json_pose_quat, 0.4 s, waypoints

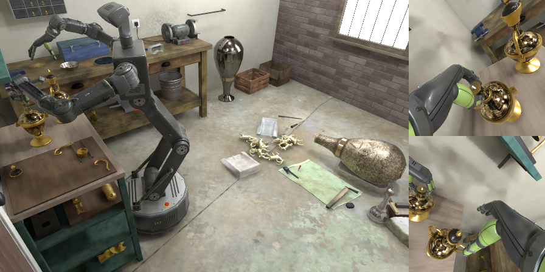R 509 -222 1215, 13 2 -99, 99 11 13, 96, tips 15 -12 123, 21 106 124, 4 106 125, -13 107 122, -28 104 102. L 599 18 1048, 9 -13 -99, -53 83 -16, 22, tips 15 -27 124, 23 -64 125, 6 -65 126, -10 -43 55, -22 -42 51. Base. Camera -20 1547 1785, -19 -79 -58, -97 24 0
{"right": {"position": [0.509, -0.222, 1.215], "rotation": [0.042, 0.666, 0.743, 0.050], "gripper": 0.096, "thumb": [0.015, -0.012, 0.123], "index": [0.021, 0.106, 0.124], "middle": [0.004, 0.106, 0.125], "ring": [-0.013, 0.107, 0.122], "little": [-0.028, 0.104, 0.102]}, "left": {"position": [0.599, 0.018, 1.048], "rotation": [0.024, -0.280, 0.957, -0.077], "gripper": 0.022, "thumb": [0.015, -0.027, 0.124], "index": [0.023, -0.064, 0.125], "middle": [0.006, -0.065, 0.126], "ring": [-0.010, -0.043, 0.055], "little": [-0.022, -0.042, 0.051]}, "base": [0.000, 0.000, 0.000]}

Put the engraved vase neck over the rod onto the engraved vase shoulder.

{"right": {"position": [0.510, -0.221, 1.215], "rotation": [0.040, 0.670, 0.740, 0.047]}, "left": {"position": [0.599, 0.018, 1.047], "rotation": [0.025, -0.282, 0.956, -0.078], "gripper": 0.021, "thumb": [0.015, -0.026, 0.124], "index": [0.023, -0.066, 0.125], "middle": [0.006, -0.066, 0.126], "ring": [-0.010, -0.044, 0.055], "little": [-0.022, -0.042, 0.050]}}
